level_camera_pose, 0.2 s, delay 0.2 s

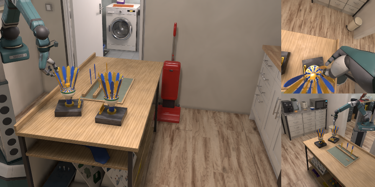R -476 599 1443, 46 80 39, -54 60 -59, 6, tips 15 32 125, 15 62 125, 7 43 73. Base. Camera 882, 1 45 90, 100 -3 0
R381650611546580539446560441006t500500500i500500500m500500500 B500500500

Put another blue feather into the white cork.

R383643618541581543460558429009t500498500i500502500m499500501
